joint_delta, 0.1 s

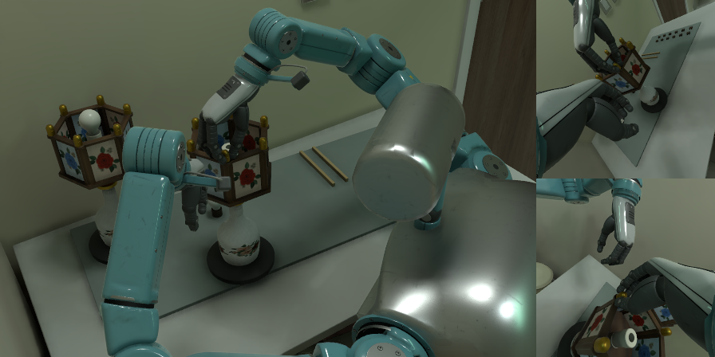R joints 138 22 -74 85 109 -77 14, 522 10 347, 1 7 -100, 51 86 7, 6, tips 15 37 124, 24 59 125, 6 57 125. L joints 122 42 -54 101 106 -94 8, 499 140 312, 0 0 -100, -50 87 0, 24, tips 15 -27 124, 24 -66 125, 6 -66 125. Torso joints 115. Base. Camera 2 682 927, 43 -67 -60, -86 -51 -5

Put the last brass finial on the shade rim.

R500500500501500500500501t500499500i500501500m500501500 L500500500500500500500501t500500500m500499500 B500500500
